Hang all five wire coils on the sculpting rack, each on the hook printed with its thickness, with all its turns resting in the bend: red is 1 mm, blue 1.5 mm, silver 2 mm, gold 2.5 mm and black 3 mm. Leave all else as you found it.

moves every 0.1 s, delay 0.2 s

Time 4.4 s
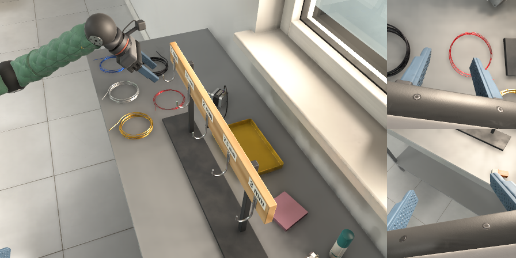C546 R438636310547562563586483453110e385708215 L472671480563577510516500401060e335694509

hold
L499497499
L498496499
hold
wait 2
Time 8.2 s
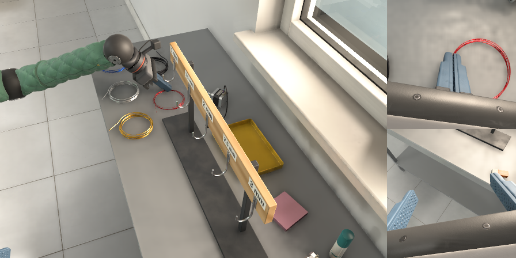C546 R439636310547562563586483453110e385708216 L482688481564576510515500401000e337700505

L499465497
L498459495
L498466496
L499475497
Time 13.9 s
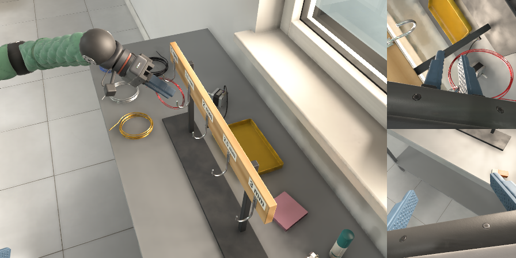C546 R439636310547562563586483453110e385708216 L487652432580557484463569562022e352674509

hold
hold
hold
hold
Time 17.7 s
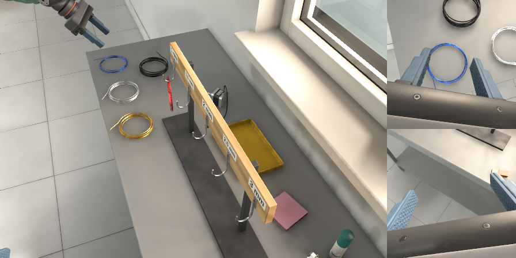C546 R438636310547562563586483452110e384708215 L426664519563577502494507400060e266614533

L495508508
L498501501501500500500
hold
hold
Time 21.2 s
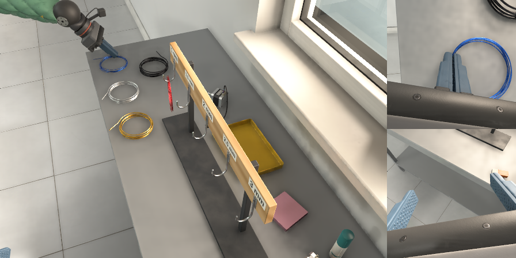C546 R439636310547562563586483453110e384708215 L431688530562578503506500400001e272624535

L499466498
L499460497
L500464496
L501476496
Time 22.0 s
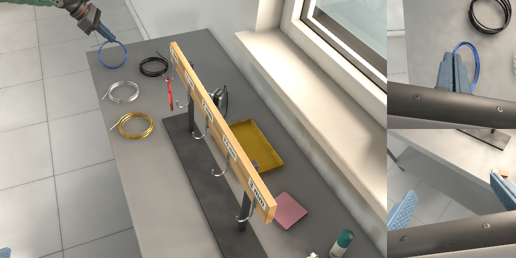C546 R439636310547562563586483453110e384708215 L431670529562579503505500400001e271622535

hold
L501486494501501500500
L502473487502503499500
L505461475506509498500
L507456462510515497500
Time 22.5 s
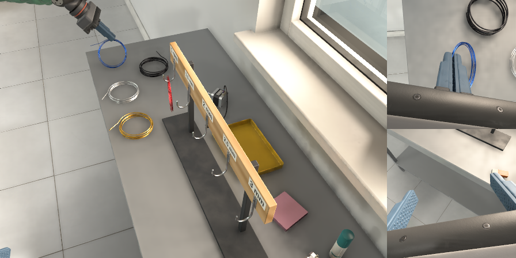C546 R439636310547562563586483453110e384708215 L432667527562578503504501400001e271623535

L510459451514521495500
L511464445517525494500
L511471442518526494500
L512475439519526493500
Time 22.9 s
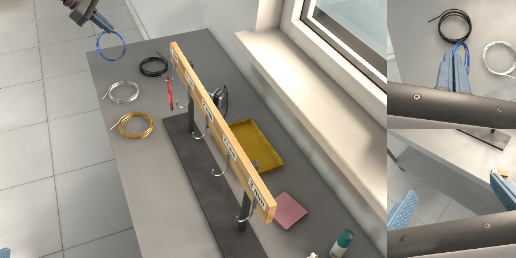C546 R439636310547562563586483453110e384708215 L436650511567575500481517403001e276630536

L513479437520525492500
L514482436520525492500
L515485437520524491500
L515487437521523491500
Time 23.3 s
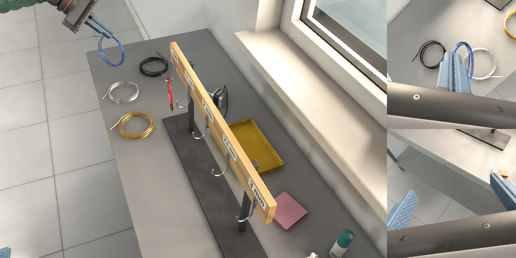C546 R439636310547562563586483453110e384708215 L441641485573568494451546426001e291649535

L516489437521523491500
L517491435522523490500
L519492437522522490500
L520493438522521489500
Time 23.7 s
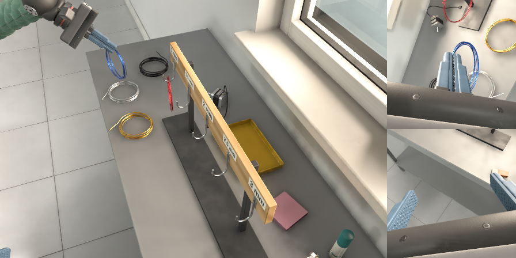C546 R439636310547562563586483453110e384708215 L449637459578561488439571464001e313662529

L522494437523521488500
L523495438523520488500
L526495439524519488500
L529496440523518488500
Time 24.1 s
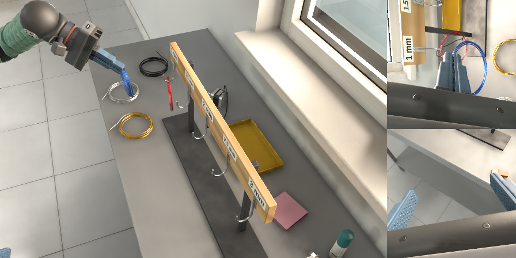C546 R439636310547562563586483453110e384708215 L458634433583553483447585508001e334668520

L531497445519515490500
L532497451514511492500
L527498463508506495500
L520498477503502498500
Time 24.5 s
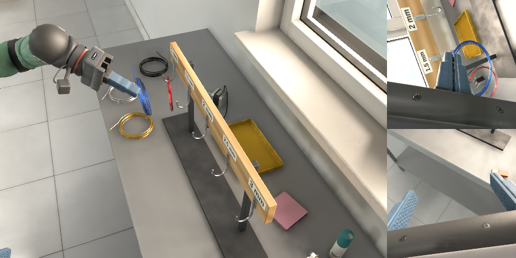C546 R439636310547562563586483453110e385708216 L473634406586546478469582548001e359670505

L510498490
hold
hold
hold
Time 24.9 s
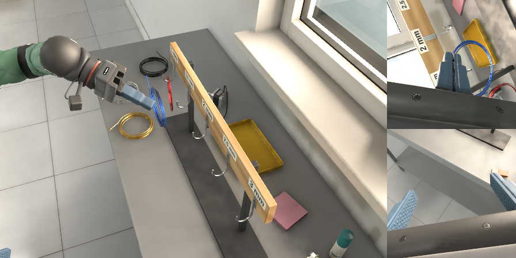C546 R439636310547562563586483453110e385708216 L478634400586545477471581551001e365671499

hold
hold
hold
hold
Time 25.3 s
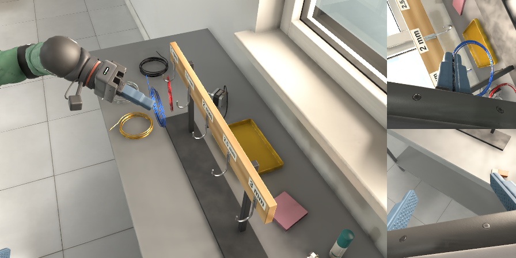C546 R439636310547562563586483452110e384708215 L478634400586545477471581550001e365671499

hold
L499499500
hold
hold
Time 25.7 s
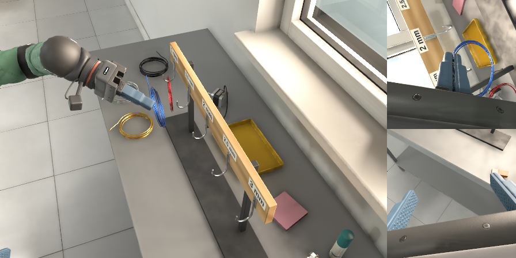C546 R439636310547562563586483453110e385708215 L478634400586545477471581550001e365671500

L505500502500499501500
L515503506499497504500
L525507509498494507500
L530509511497492510500
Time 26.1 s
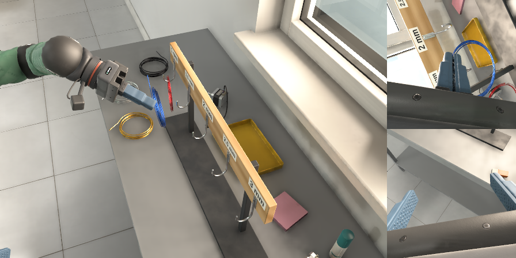C546 R438636310547562563586483453110e385708215 L480634401586546478469581550001e365671499

L530508511498493509500
L525506510499495506500
L518507507499497503500
L509511504
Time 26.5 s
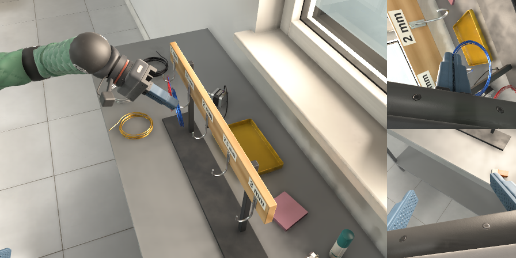C546 R439636310547562563586483453110e385708216 L493639406581556484455578544001e371669494

L504515501
L500516500
L499515499
L498515500500500500521
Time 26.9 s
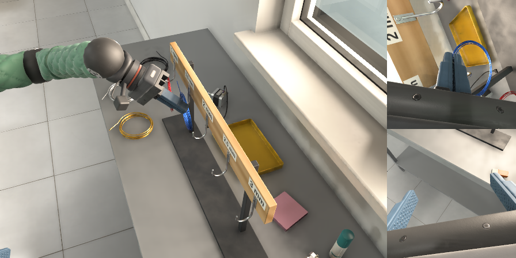C546 R439636310547562563586483453110e385708215 L497644407581557485453577542001e373670493

L498510500
L499504500
hold
hold
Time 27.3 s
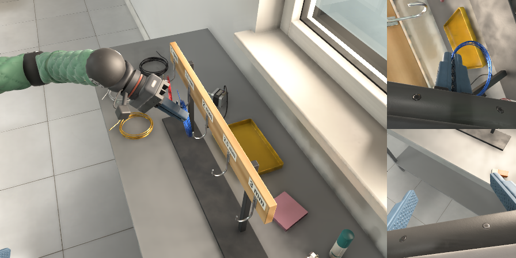C546 R439636310547562563586483453110e385708215 L497650407581557485453577542014e371673493

hold
hold
hold
hold
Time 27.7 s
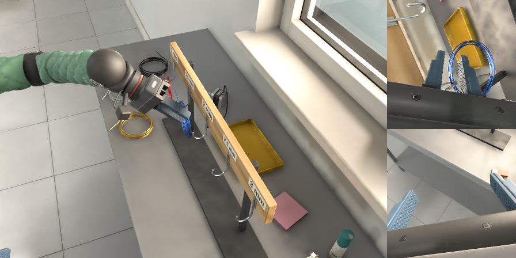C546 R439636310547562563586483453110e385708215 L497650407581557485453577542022e371674493

hold
hold
hold
hold
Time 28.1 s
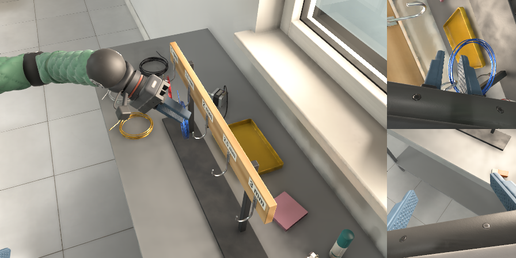C546 R439636310547562563586483453110e385708215 L497650407581557485453577542022e371674493

hold
hold
hold
hold
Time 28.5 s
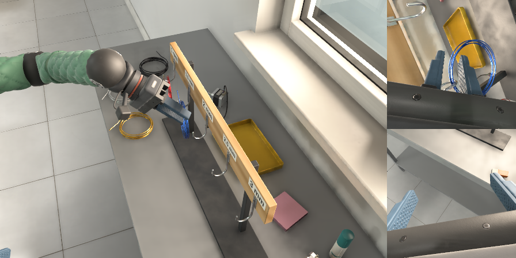C546 R439636310547562563586483453110e385708215 L497650407581557485453577542022e371674493

hold
L487495501
L473492505499499500538
L459492517495495502500
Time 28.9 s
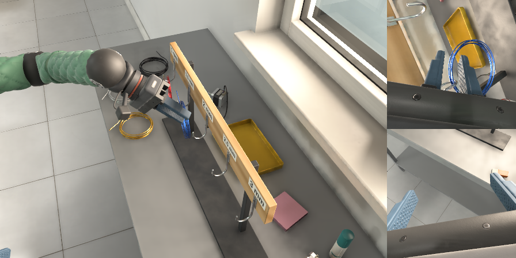C546 R439636310547562563586483453110e385708215 L497650407580557485453577542022e371674493

L453496529489489505500
L454500538481481507500
L460504540475474509500
L464507543472470510500
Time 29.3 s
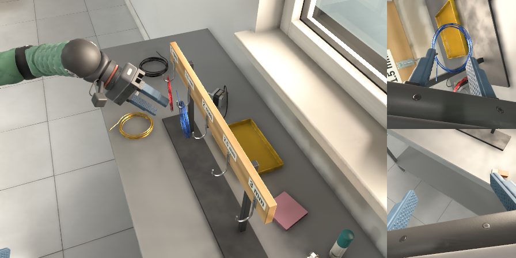C546 R438635310547562563586483453110e385708216 L480648416580559488445579527058e361674502

L465509545471468509500
L466511546472468508500
L467512547473467507500e467514513
L469512546474467506500
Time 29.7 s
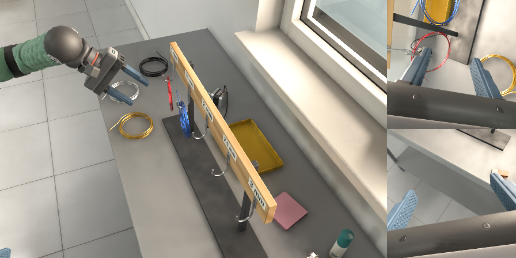C546 R439636310547562563586483453110e384708215 L465652434575566496436571470060e346678510

L470514546474466506500
L471514546476465505500
L471515547476464504500
L472515547477464502500
